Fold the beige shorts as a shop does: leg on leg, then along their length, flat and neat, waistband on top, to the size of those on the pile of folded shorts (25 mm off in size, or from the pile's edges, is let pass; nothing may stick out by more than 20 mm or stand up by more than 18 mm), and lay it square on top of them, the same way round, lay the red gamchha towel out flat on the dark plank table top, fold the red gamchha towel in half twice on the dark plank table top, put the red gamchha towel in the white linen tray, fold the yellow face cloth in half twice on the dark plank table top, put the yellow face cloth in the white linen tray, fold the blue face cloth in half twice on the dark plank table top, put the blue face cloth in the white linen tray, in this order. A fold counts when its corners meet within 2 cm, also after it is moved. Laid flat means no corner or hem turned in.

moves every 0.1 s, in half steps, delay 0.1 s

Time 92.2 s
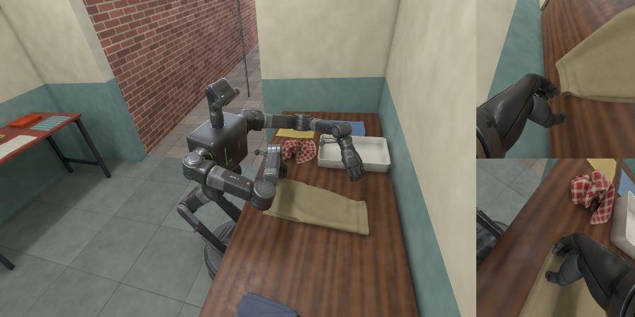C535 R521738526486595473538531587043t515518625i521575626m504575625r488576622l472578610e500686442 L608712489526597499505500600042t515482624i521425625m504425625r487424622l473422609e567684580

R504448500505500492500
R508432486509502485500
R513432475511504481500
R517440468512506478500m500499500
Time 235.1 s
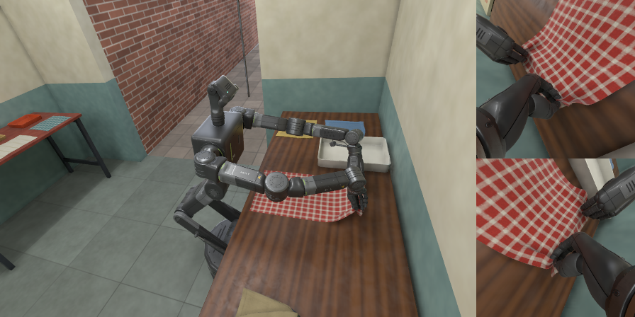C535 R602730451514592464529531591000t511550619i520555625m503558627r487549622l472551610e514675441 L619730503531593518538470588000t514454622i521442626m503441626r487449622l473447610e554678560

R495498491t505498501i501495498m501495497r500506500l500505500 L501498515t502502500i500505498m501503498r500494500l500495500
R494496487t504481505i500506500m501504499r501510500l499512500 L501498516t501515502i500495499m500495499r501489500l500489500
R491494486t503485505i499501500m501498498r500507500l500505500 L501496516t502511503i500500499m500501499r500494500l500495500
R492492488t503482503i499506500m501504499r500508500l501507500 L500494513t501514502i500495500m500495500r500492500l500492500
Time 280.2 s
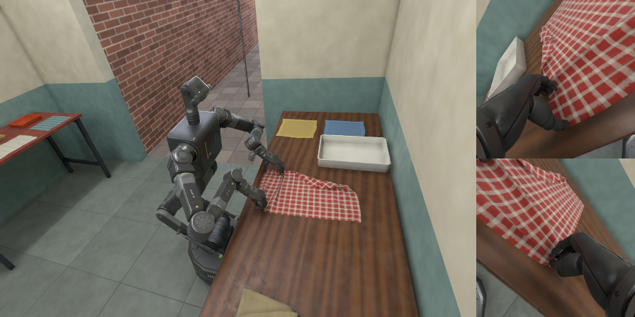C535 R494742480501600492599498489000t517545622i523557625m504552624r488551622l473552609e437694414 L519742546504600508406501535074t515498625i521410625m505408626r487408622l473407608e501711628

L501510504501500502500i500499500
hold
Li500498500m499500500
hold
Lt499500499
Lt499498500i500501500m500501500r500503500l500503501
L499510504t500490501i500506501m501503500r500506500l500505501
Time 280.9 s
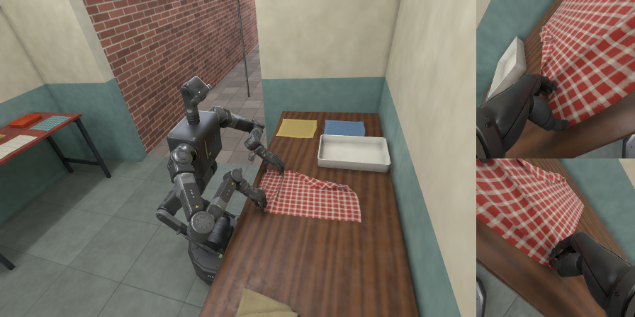C535 R494742480501600492599498489000t517545622i523557625m504552624r488551622l473552609e437694414 L519742546504600508406501535074t515498624i521409625m503408625r487408622l473407608e501711628

L497510505t501479500i500511500m501507499r500506500l500505501
L496510506t501469497i500517499m500509499
Lt502466494i500519498m500509499r500503500l500503500
L497512503i500517498m500511499r500508500l500507500
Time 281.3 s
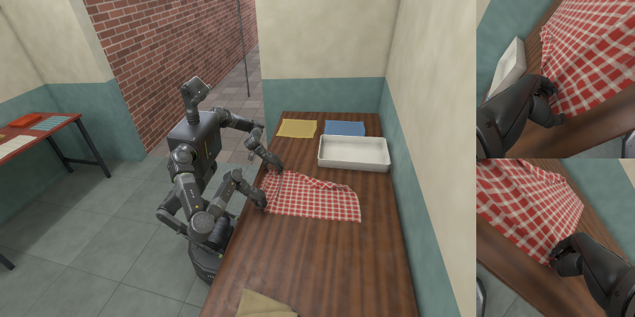C535 R494742480501600491599498489000t517545622i523557625m504552624r488551622l473552609e437694414 L518742547504600508406501535043t515477624i521420625m504416625r487414622l473413609e501711629

L495510504t501491498i500511499l499504500
L493508504t499509503i500500501m500501501r500502500l500501500
L493508504t498520504i500493501r500500499l500501500
Lt499526503i500487501m500492501r500495500l500497500
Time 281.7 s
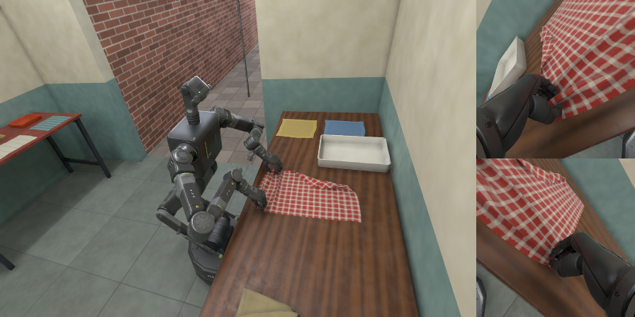C535 R494742480501600492599498489000t517545622i523557625m504552624r488551622l473552609e437694414 L518742547504600508406501535025t516467622i521430624m504424625r487420622l472418609e500711629

L495508504t499514502i501493502m500499501r500501500l500502500
Lt500514501i501490501m500497500r500499500l500499500
L495510504t500508501i501494501m500501500r500502500l500501500
L495510504
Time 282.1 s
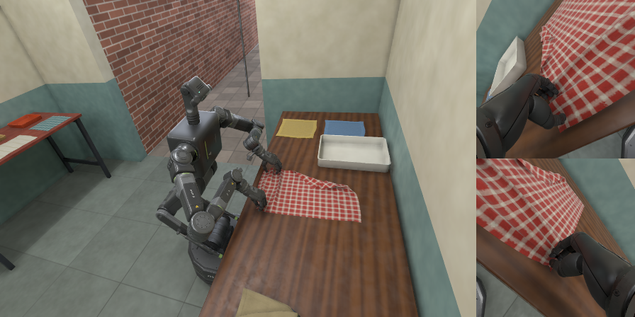C535 R494742480501600491599498489000t517545622i523557625m504552624r488551622l473552609e437694414 L517742547504600508406501535050t515486624i521422625m504419625r487419622l472418609e500711629

L495510504t501498500i500500501r500505500l500505500
Lt501490500i500505500m500502500r500506500l500506500
L497512503t502482498i500510499m500504499
Lt502478496i500513498m500505499
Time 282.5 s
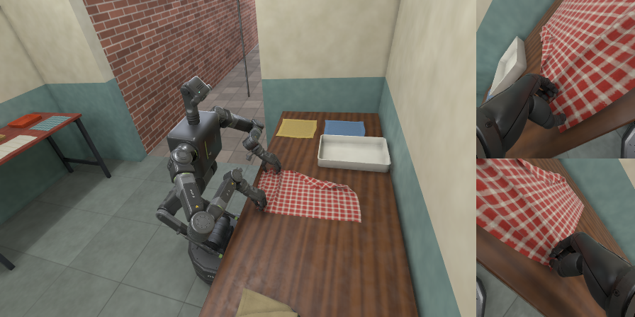C535 R494742480501600491599498489000t517545622i523557625m504552624r488551622l473552609e437694414 L516742548504600508406501535047t514483624i521421626m504421625r487425622l472423609e500712629

Lt502484497m500504499r500503500l500503500
L499510503t500496500i500506500m500504500r500505500l500505500
Lt499504501r500506500l500506500
Lt499505502
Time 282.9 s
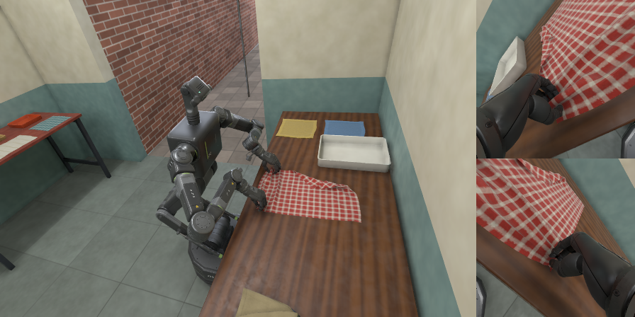C535 R494742480501600492599498489000t517545622i523557625m504552624r488551622l473552609e437694414 L516742548505600508406502534023t516467622i521429624m504427624r487429622l472427609e500712629

Lt499505501r500503500l500503500
Lt500504501i500502500
Lr500502500l500502500
Lt500504501
L497510503i500501501
L495510504503500501500t500504501m500501501r500498500l500498500
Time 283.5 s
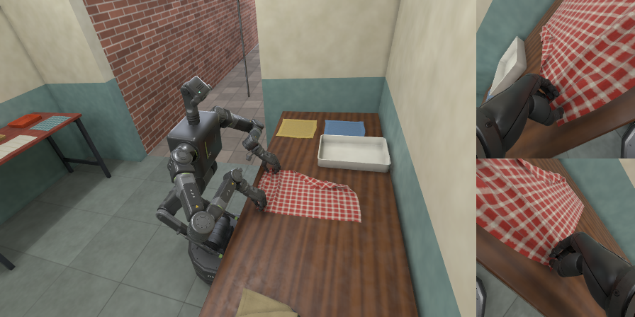C535 R494742480501600492599498489000t517545622i523557625m504552624r488551622l473552609e437694414 L516742548505600508406502534027t515471623i520429625m504428624r487434622l472432609e500712629

L493510504502500499500t500504501m500503501r500496500l500496500
L493510504t500497500i500502500m500500501r500499500l500499500
L493510504500500500500t501489498i500507498m500502499r500501500l500502500
Lt502482495i500512497m500504498r500503500
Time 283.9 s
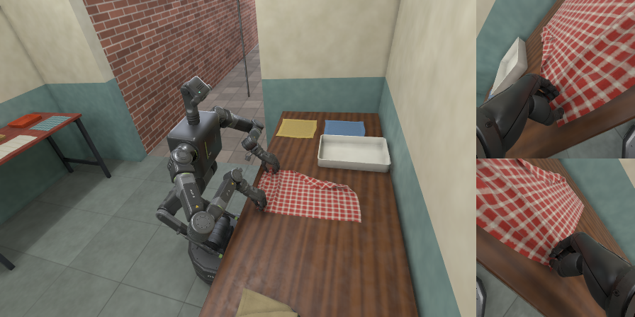C535 R494742480501600492599498489000t517545622i523557625m504552624r488551622l473552609e437694414 L515742548506600508406503534027t515471624i520428626m504429626r487432622l472430609e499712629

L497508503t503474490i500515496m500507497
L497506503t503478491i500513497m500507498r500502500l501502500
L495506504t502484493i500511497m500506499r500502500l501503500
L495508504t502485493i500512496r500503500
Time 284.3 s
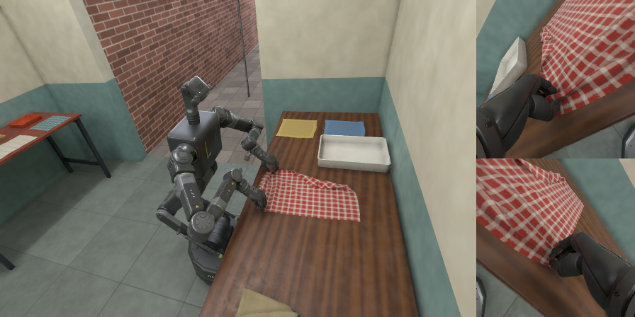C535 R494742480501600492599498489000t517545622i523557625m504552624r488551622l473552609e437694414 L515742548506600507406503534002t517453619i521438623m504435623r487435622l472433609e499712630

L495510504t502484492i500514496m500506499r500503500l500503500
L495510504t502483491i499515496m500507498r500503500
L493510504l500502500
Lt502482491i499515495m500506498r500502500l500502500
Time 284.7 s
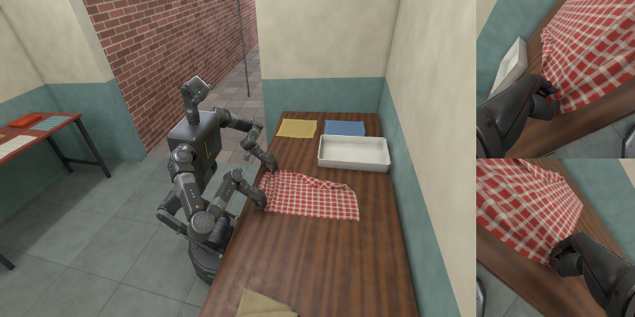C535 R494742480501600492599498489000t517545622i523557625m504552624r488551622l473552609e437694414 L514742548507600507406504534000t516453619i521438624m504438624r487438622l473436609e498712630

L493510504i500516495r500502500l500502500
L493510504t503481490m501506498l500502500
L493510504r500502500
L493510504t503481490i499517494m501506498l500501500
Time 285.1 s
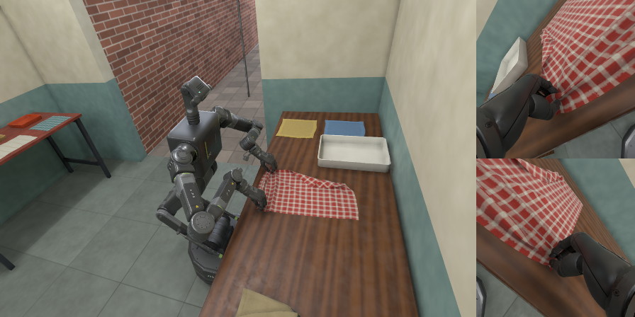C535 R494742480501600491599498489000t517545622i523557625m504552624r488551622l473552609e437694414 L513742549507600507406504534000t516452620i521439624m504439623r487441622l473439609e498713631

Lm500506498l500501500
hold
Ll500501500
Lm500506498r500501500
L497512503i499518494
Lt503481490m501506498
Lt503480489l500501500
Lm501506498
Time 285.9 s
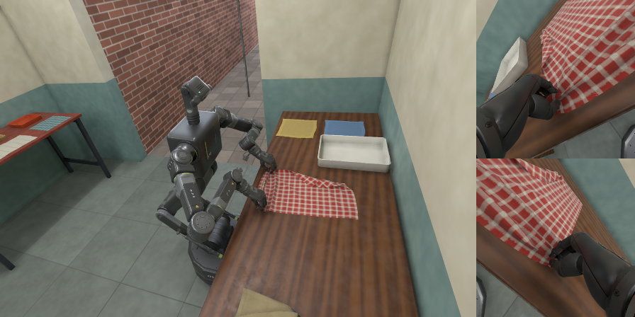C535 R494742480501600492599498489000t517545622i523557625m504552624r488551622l473552609e437694414 L513742549507600507406504534000t516452620i521439625m504440624r487443622l472440609e498713631

Li499518494m500507497r500501500
R499510503 L497510503
R499498503 L501498502
R501484502 L506484500t504479489i498518493l500501500
R504462501 L515462495
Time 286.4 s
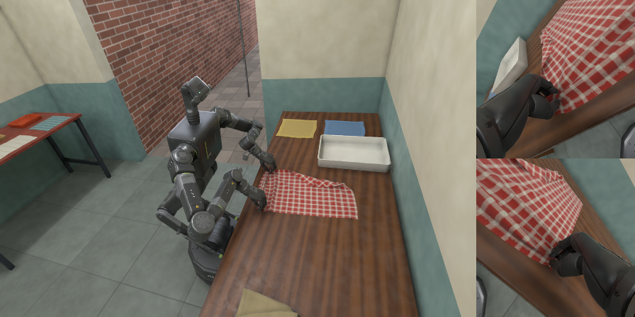C535 R494741481500600492599499489000t517545622i524557625m504552624r488551622l473552609e438694414 L513741549506600507406503534000t515451620i522440625m504441624r487444622l472441609e498713631

R510444499 L523446493i498518493m501507498r500501500
R516436497499500498500 L530440490500502500500t504480489i498519493
R522440495499502498500 L536444488502504499500l500501500
R529442493499502496500 L543448484499506498500m501507497r500501500
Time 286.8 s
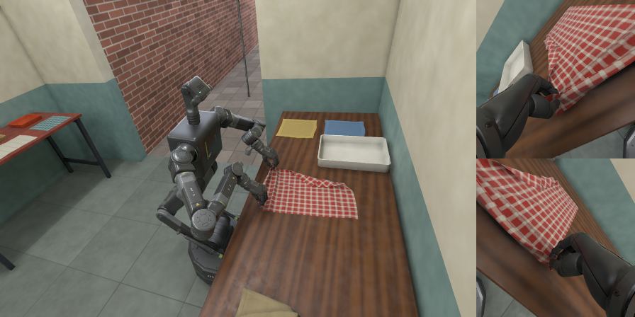C535 R496731480500600491599499489000t517545622i524557625m504552624r488551622l473552609e440690414 L518732548506600508406503535000t515451620i521439625m504441624r487444622l472442609e503710627

R534446489497502497500e523470501 L547450483499506496500t504479488i499520492l500501500
R538446488496502495500e523468501 L550452484499506496500
R539444490498504492500e521470501 L550450484499508496500e528468489
R537444490498504492500 L548450485498506494500m500507497e525468488
